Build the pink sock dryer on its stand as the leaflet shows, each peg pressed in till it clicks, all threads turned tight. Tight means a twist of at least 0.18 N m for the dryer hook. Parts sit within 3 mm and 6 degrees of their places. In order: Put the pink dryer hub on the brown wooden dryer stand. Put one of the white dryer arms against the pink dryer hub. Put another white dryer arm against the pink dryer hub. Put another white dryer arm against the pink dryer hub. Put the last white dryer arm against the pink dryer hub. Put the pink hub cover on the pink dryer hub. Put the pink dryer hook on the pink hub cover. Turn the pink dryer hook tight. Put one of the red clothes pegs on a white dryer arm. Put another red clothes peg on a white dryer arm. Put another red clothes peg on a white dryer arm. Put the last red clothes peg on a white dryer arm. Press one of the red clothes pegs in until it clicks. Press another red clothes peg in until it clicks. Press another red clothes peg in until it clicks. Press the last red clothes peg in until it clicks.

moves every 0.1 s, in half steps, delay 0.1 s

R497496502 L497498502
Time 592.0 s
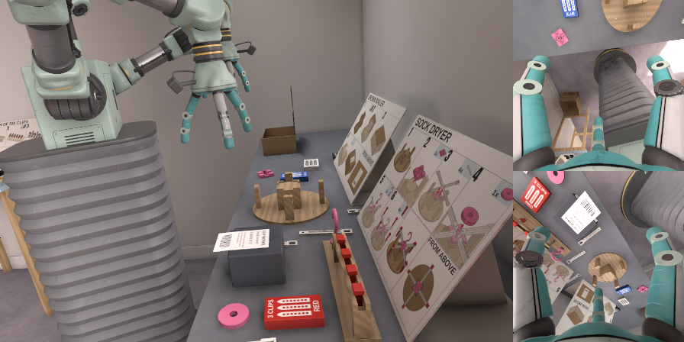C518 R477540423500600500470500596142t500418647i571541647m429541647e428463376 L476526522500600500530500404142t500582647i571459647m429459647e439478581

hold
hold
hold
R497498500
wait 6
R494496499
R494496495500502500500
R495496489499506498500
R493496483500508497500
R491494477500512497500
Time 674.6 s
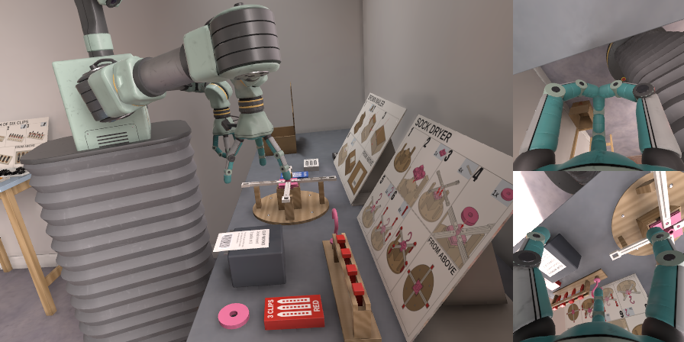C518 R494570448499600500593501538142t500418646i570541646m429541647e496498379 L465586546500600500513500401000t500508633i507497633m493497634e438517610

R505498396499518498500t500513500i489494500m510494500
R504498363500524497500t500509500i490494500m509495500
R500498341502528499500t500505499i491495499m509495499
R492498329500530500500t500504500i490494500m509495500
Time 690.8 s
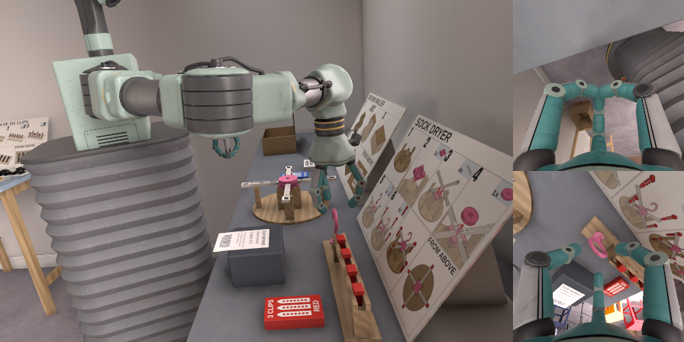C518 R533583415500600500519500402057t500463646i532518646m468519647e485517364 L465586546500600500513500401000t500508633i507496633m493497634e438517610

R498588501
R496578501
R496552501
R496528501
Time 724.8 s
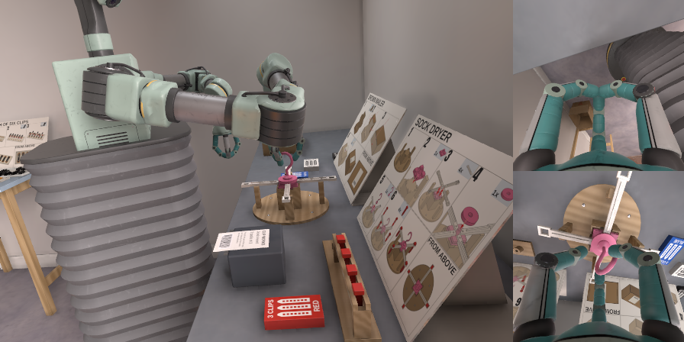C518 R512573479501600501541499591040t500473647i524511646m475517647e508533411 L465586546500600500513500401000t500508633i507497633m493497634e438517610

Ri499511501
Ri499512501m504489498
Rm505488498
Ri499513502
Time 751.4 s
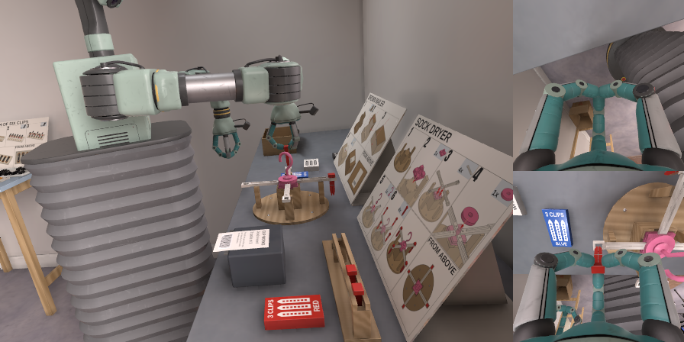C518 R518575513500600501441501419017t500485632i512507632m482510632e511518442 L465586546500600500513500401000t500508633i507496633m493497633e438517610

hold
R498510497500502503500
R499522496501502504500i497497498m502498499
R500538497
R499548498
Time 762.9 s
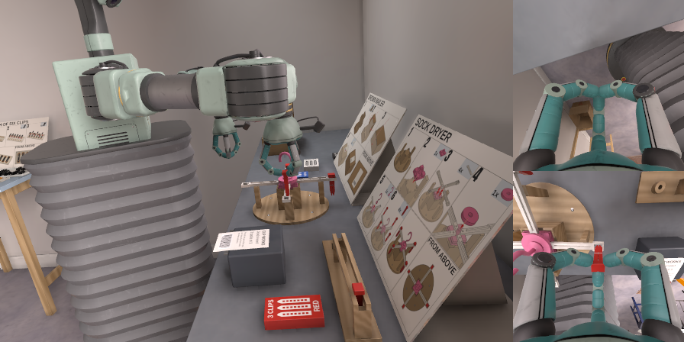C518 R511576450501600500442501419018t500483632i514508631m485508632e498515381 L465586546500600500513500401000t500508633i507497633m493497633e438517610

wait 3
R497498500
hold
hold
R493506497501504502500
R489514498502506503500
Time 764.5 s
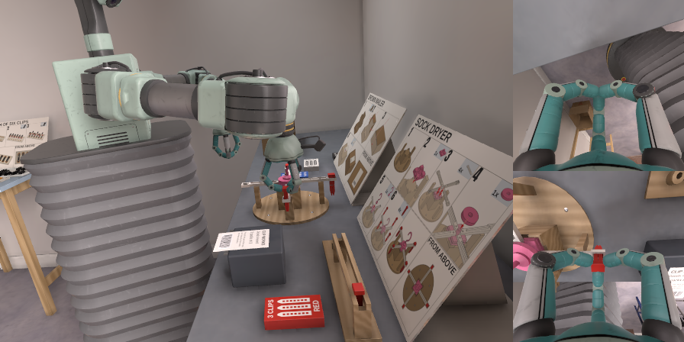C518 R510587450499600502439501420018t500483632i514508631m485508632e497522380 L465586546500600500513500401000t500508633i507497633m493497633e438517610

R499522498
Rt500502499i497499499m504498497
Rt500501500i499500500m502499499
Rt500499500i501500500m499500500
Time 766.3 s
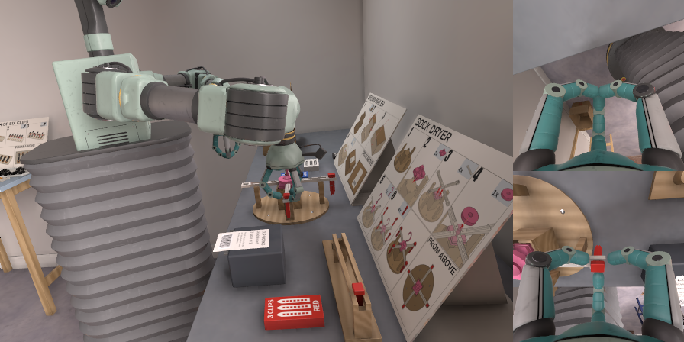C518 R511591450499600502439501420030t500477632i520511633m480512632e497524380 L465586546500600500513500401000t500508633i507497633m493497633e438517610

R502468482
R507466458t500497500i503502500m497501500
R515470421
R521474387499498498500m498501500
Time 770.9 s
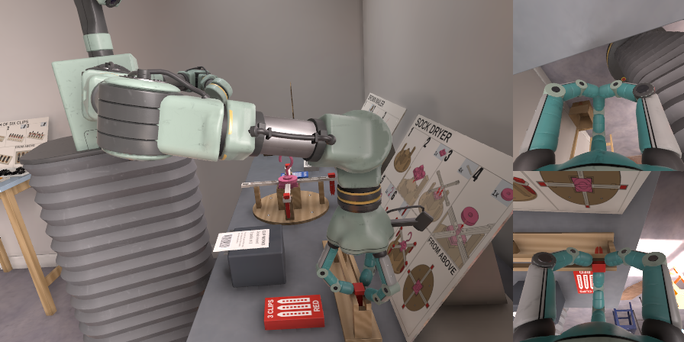C518 R531595358500600500444500417021t500482633i516509633m484510633e463517348 L465586545500600500513500401000t500508633i507497633m493497633e438517610

Rt500500499i499500499m502499499
Rt500501498i497498497m506497497
Rt500502498i496497497m508496496
Rm506497497
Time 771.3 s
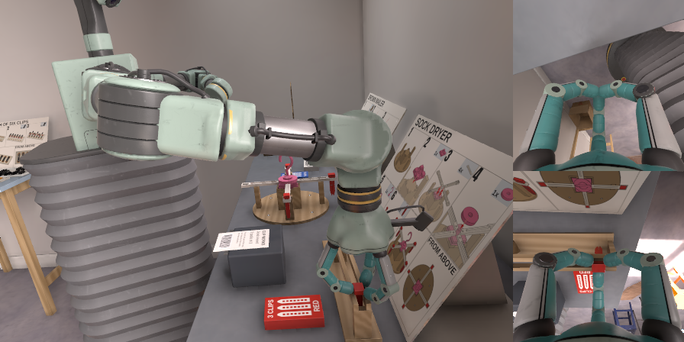C518 R531595358500600500444500417019t500483632i514508632m483509633e463517348 L465586545500600500513500401000t500508633i507497633m493497633e438517610

Ri496499498
hold
hold
R498470501
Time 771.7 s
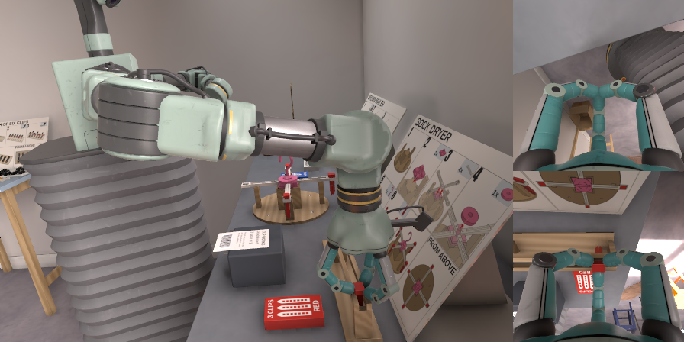C518 R531595358500600500444500417018t500483632i514508632m484509632e463517348 L465586545500600500513500401000t500508633i507497633m493497633e438517610

R498444501
R497418500
R496408501
R496416501
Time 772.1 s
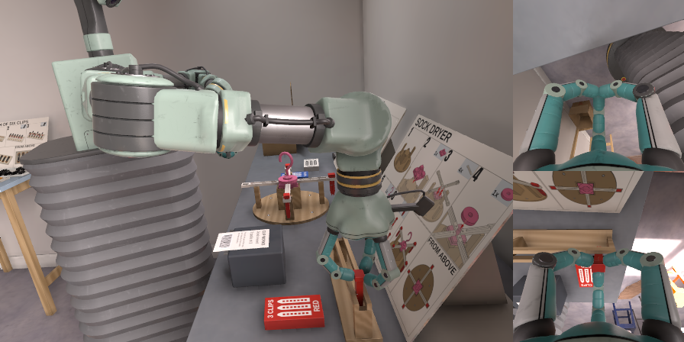C518 R531587358500600500444500417018t500483632i514508632m484509632e462515347 L465586545500600500513500401000t500508633i507497633m493497633e438517610

R496428508
R488446525500494500500
R480458548500484500500
R466468583500472500500
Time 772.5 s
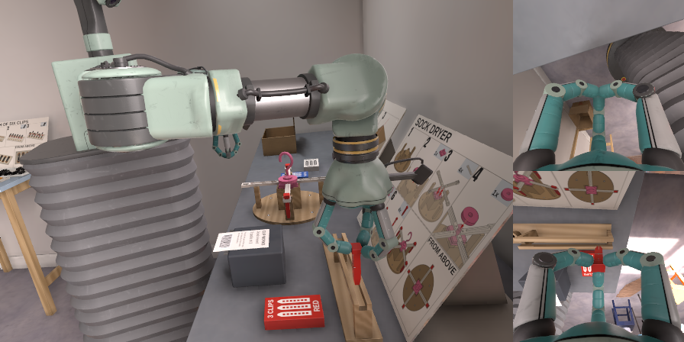C518 R530577359500600500445500416018t500483632i514508632m484509632e461513347 L465586545500600500513500401000t500508633i507497633m493497633e438517610

R456474614500462500500
R444482640500454500500
R440488655500450500500e521494509 Le503500500
R436492660501446502500t500503498i495498497
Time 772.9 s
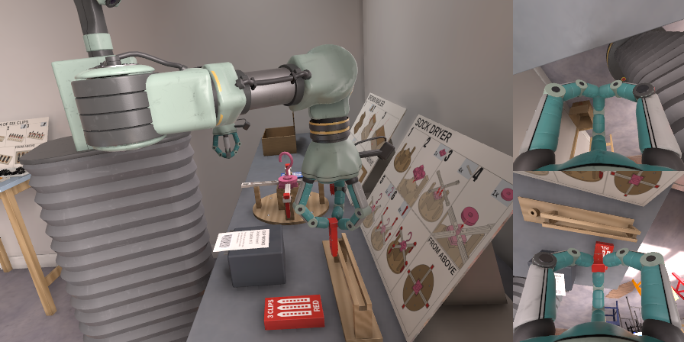C518 R524573376500600500463500407018t500483632i514508632m484509632e460513346 L465586545500600500513500401000t500508633i507497633m493497633e438517610

R436494663501446502500
R436494663501446502500
R436494663501446502500m506497497
R436494663503446500500e586498557
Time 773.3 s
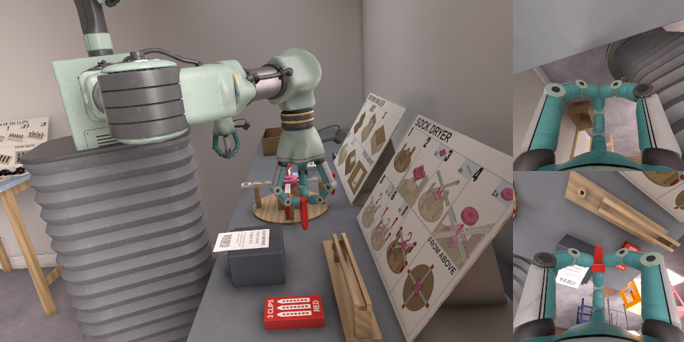C518 R515573402500600500491500400018t500484632i514508632m484509632e465512349 L465586545500600500513500401000t500508633i507497633m493497633e438517610

R436494663503446500500e597498569
R436496663503446500500e604498586 Lm504501497
R435496661503446500500e611500603
R435494661501446502500
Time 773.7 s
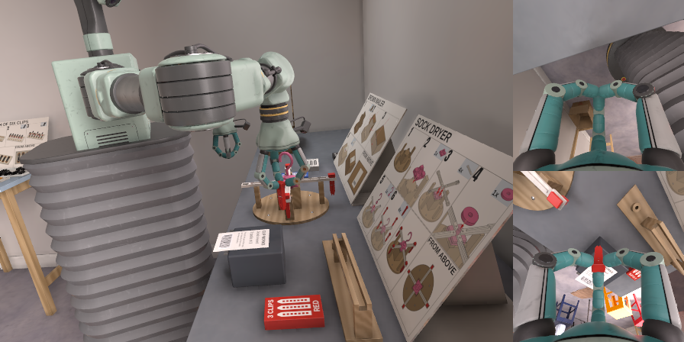C518 R505573427500600500520500402018t500484632i514508632m484509632e479512359 L465586545500600500513500401000t500508633i507497633m493497633e438517610

R435494661501446502500
R436494663502446499500
R436496663502446499500
R435498661502446499500
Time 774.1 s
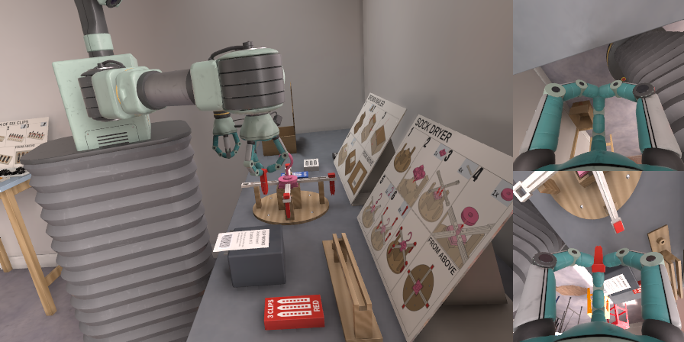C518 R496572452500600500547501412018t500484632i514508632m484509632e497512378 L465586546500600500513500401000t500508633i507496633m493497633e438517610

R435500658503446500500
R440504645503452500500
R448508625503458500500
R460514596503468500500
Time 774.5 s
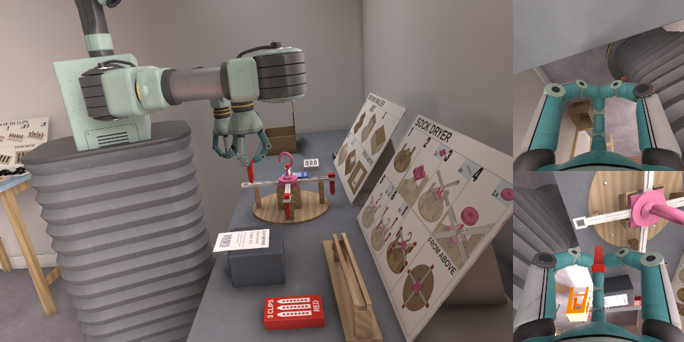C518 R487572476500600501570501428018t500484632i514508632m484509632e509512406 L465586546500600500513500401000t500508633i507496633m493497633e438517610

R471518567502476499500
R483516539 Lm505501497
hold
hold
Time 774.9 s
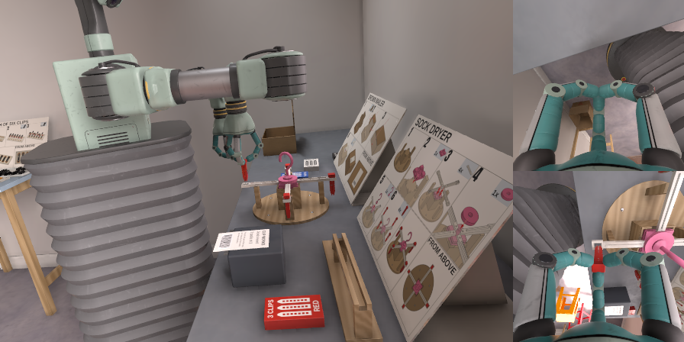C518 R483575487500600501578501438018t500484632i514508632m484509632e512514422 L465586546500600500513500401000t500508633i507496633m493497633e438517610

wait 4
R498498497
R498498494
Rt500502499i495499498m506497496
hold
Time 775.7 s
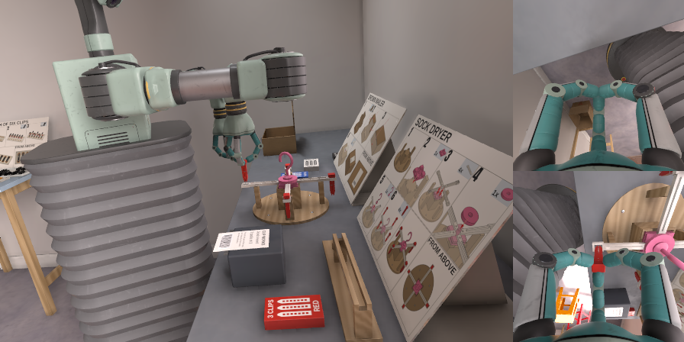C518 R482576487500600502579501438018t500484632i514508632m484509632e512514423 L465586546500600500513500401000t500508633i507496633m493497633e438517610

hold
hold
R497510500498496501500
R496522498498494501500t500501500i497500499m504498498
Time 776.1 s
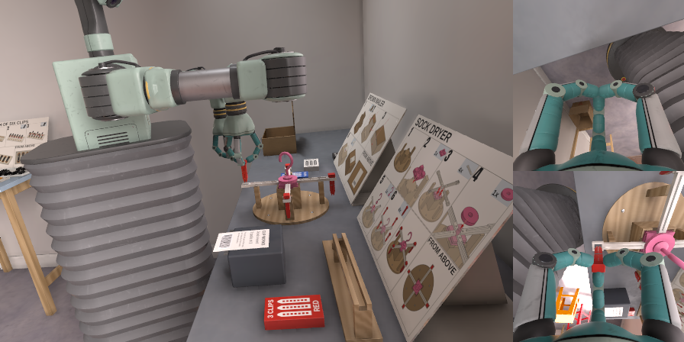C518 R482576487500600502579501438018t500483632i514508632m485509632e512514423 L465586546500600500513500401000t500508633i507496633m493497633e438517610

R496538498498492501500
R496548498
R496556498t500501499
R497558500
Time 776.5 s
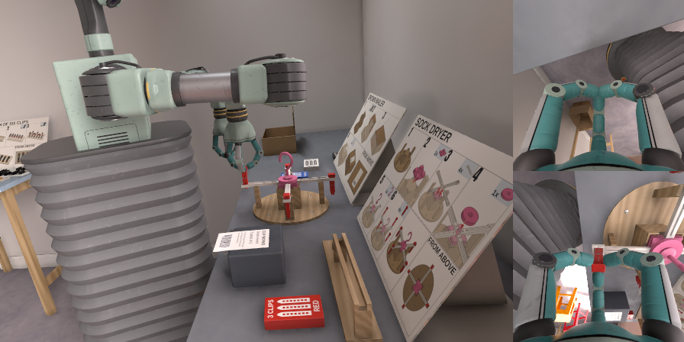C518 R482582487499600500581501441018t500483633i514508632m484509632e512517423 L465586546500600500513500401000t500508633i507496633m493497633e438517610

R496552498
R499542498
R499526498
Rm504498498
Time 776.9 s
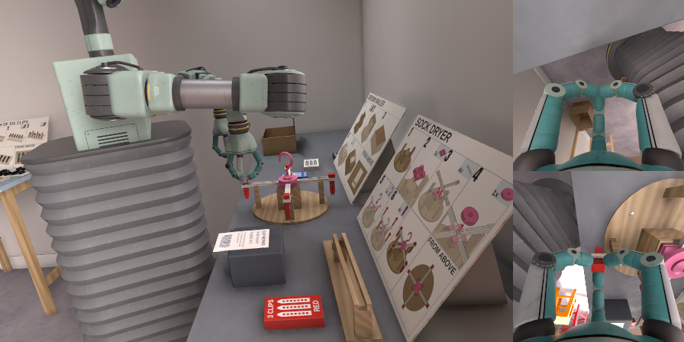C518 R482590487499600500581501441018t500483632i514508632m484509632e511522423 L465586546500600500513500401000t500508633i507496633m493497633e438517610

Rt500501500i499500500m501499500 Lm505502497
Rt500499500i501500500m499500500
Rt500498500i502501500m498501500
Rt500496500i503502500m497502500
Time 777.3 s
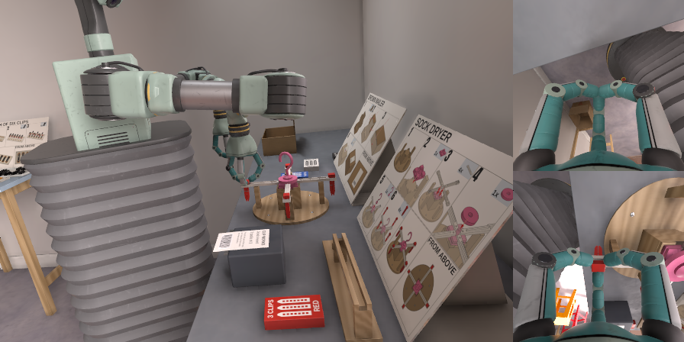C518 R482591487499600501581501441020t500482633i515508633m483509633e511524423 L465586546500600500513500401000t500508633i507497633m493497633e438517610

Rt500496500i504503500m497502500
hold
Rt500498500
hold
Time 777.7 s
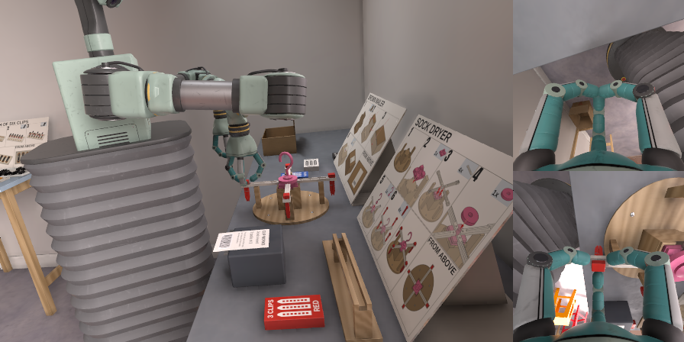C518 R482591487499600501581501441029t500478633i519511633m480511633e511524423 L465586546500600500513500401000t500508633i507497633m493497633e438517610

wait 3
R499486498m500501500 L521494485500502500500
R499474496 L544490469
R506454488 L581486448500504500500
R514444478500498500500t500505500i496498500m504498500 L609482428500506500500
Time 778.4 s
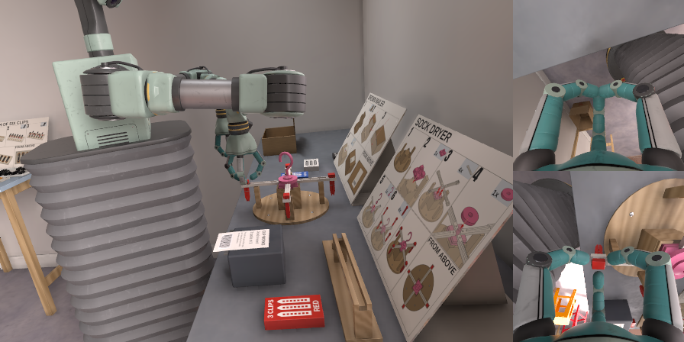C518 R482589487499600501581501441030t500477633i519511633m480512633e511523423 L469585544500600499512499401000t500508633i507497633m493497633e440517608

R521440468500496500500i495497500m505497500 L629480416500506500500
R526444460t500505500 L641478408500508500500
R531450454500494500500t500504500i495497500m505497500 L644478406502508499500
R538454446500494500500t500503500i495497500m505497500 L643480404502508499500
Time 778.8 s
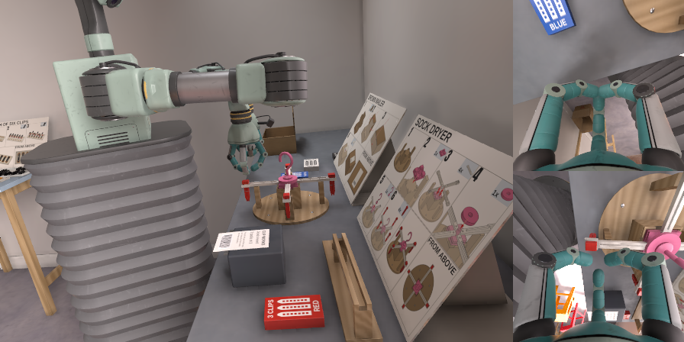C518 R486581482499600501582501443019t500482633i515509633m484509633e511516418 L489583531499600500509500400000t500508633i507497633m493497633e455515596

R550460433500492500500t500503500i495497500m505497500e482470415 L633484411500508497500
R560464421499490498500t500504500i495497500m505497500 L618490422499506498500
R560476421t500504500i495497500m505497500 L594502439
R551484427499492498500t500505500i495497500m505497500 L567512456499504498500
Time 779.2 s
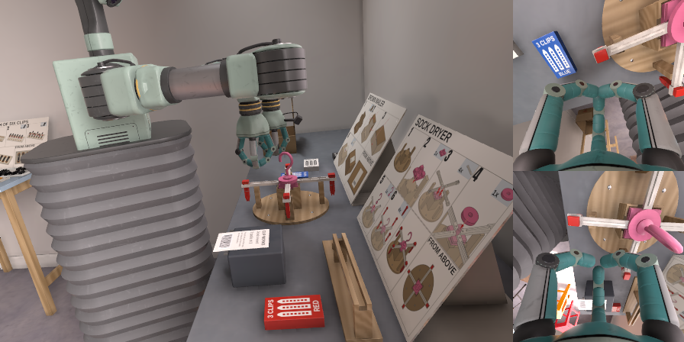C518 R494575472499600501584501446008t500487633i509505633m490506633e509511406 L510581518499600500505500400000t500508633i507497633m493497633e469512577

R549494431500492500500t500505500i495497499m505497499 L539512475
R552498432500492500500t500505500m504498499
R554506430500492500500t500505500
R550512433t500502499i496498498m504498498
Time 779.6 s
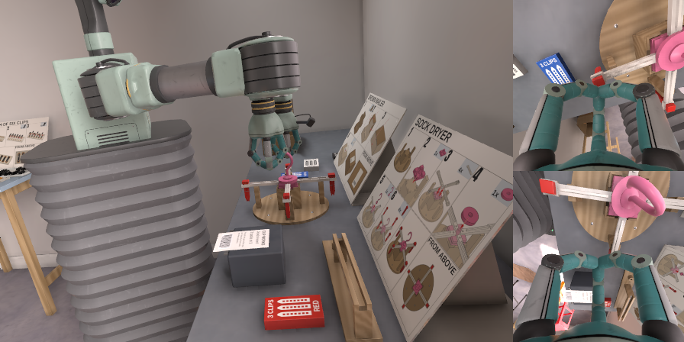C518 R502574461499600501587501450000t500492633i506503634m493504634e504508392 L517583513499600500504500400000t500508633i507497633m493497633e473513569

R540520442497494500500t500503497i494497496m505497496
R531526456t500503497m506497496
R521536471499496498500t500503498m506497496
R512542482
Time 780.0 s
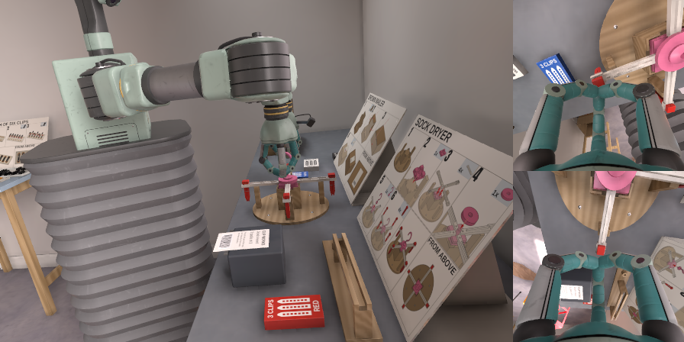C518 R509577452499600500588501452000t500492633i506503634m493504634e500508384 L517583513500600500503500400000t500508633i507497633m493497633e473514568

R506532491
R502518496
hold
R497500500
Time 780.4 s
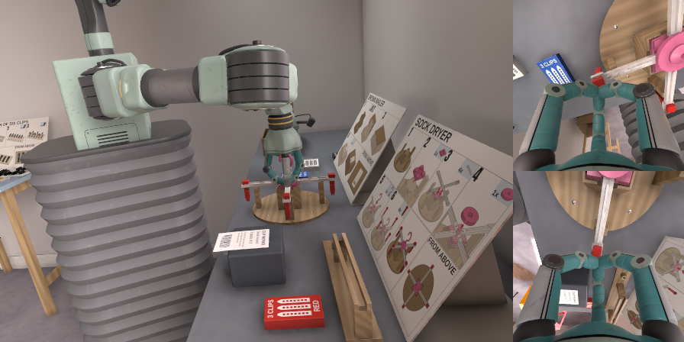C518 R511582450500600500588500453000t500492633i506503634m493504634e499511382 L517583513500600500504500400000t500508633i507497633m493497633e473514569

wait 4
R496496505
Rt500502498 Lm505501497
hold
hold
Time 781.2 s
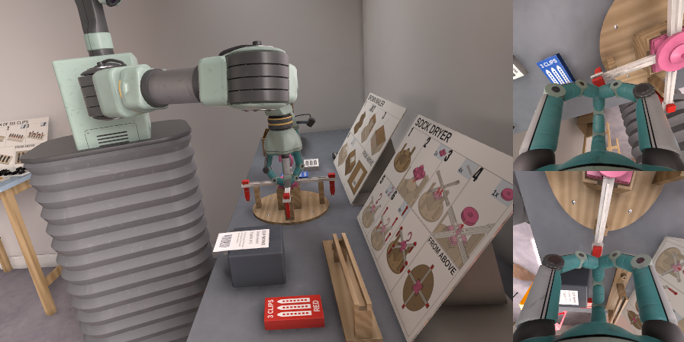C518 R510583450500600500588500453000t500492633i506503634m493504634e499511382 L517583513500600500504500400000t500508633i507497633m493497633e473514569

hold
R496512501 L496512501
R493526500 L493526500502500499500
R493534500 L493534500
R494532502 L496534501
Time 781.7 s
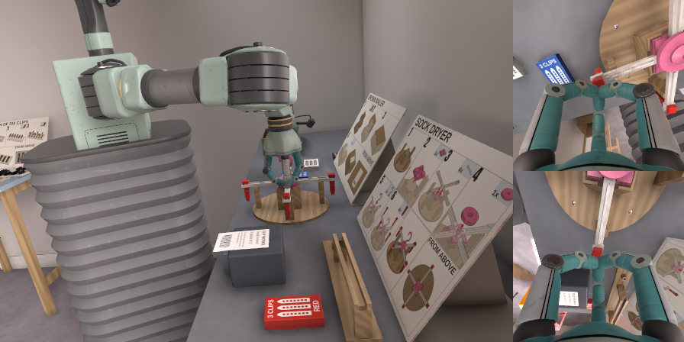C518 R510584450500600500588500453000t500492633i506503634m493503634e499512382 L516584513500600500504500400000t500508633i507496633m493497633e473514568

R496528501 L496528501
R496526501 L497526502
R496524501 L497524502
R496526501i495499497 L497528502
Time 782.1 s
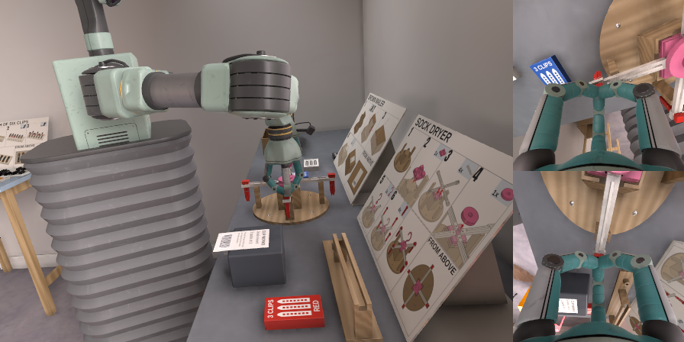C518 R510589450500600500588500453000t500492633i506503633m493503633e499515382 L516589513500600501504501400000t500508633i507497633m493497633e473517568

R496528501 L497528502
Rt500509494i486493490m515492490 Lt500491494i486507490m514507490
Rt500516488i477488479m523487479 Lt500484488i478512480m522511480
R497518500t500519485i474485473m526485473 L498520501t500481485i475514474m525514474
